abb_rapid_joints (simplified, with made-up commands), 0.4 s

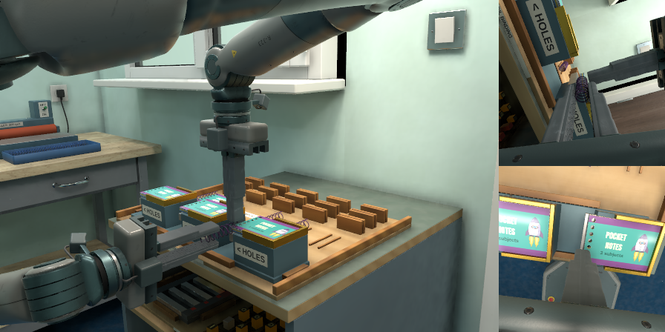R joints 100 6 -110 98 -82 70 -91, 535 66 98, -1 0 -100, 0 -100 0, 0. L joints 1 22 -65 129 -72 -70 152, 475 65 73, 100 -1 0, 0 -15 99, 20. Torso joints 709. Base. Camera 42 -500 360, 67 71 -23, 72 -69 -3
T_ROB_R: MoveAbsJ [100.3,5.8,-110.2,98.0,-81.8,69.6,-91.1], v10, fine, tool0;
T_ROB_R: g_MoveTo 0.0;
T_ROB_L: MoveAbsJ [1.4,22.1,-64.5,128.7,-72.0,-70.4,151.5], v10, fine, tool0;
T_ROB_L: g_MoveTo 19.7;
Set_torso [709.4];
Set_base [0.0,0.0,0.0];

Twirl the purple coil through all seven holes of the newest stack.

T_ROB_R: MoveAbsJ [100.3,5.8,-110.2,97.9,-81.7,69.7,-91.2], v10, fine, tool0;
T_ROB_L: MoveAbsJ [7.5,24.2,-71.2,128.5,-70.7,-77.2,96.8], v80, fine, tool0;
T_ROB_L: g_MoveTo 18.5;
